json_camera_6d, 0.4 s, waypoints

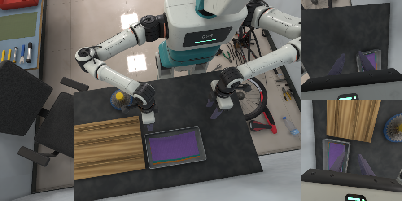R -6 108 812, 6 51 86, -14 -85 51, 52. L 297 51 815, 4 51 86, 12 85 -51, 56. Base. Camera 939, -3 -32 -95
{"right": {"position": [-0.006, 0.108, 0.812], "rotation": [-0.988, 0.154, -0.019, -0.142, -0.849, 0.509], "gripper": 0.052}, "left": {"position": [0.297, 0.051, 0.815], "rotation": [0.991, -0.128, 0.027, 0.123, 0.850, -0.513], "gripper": 0.056}, "base": [0.000, 0.000, 0.000]}

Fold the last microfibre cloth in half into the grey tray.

{"right": {"position": [-0.012, 0.078, 0.804], "rotation": [-0.988, 0.150, -0.028, -0.149, -0.907, 0.393], "gripper": 0.096}, "left": {"position": [0.337, 0.022, 0.811], "rotation": [0.990, -0.139, 0.021, 0.136, 0.911, -0.390], "gripper": 0.096}, "base": [0.000, 0.000, 0.000]}
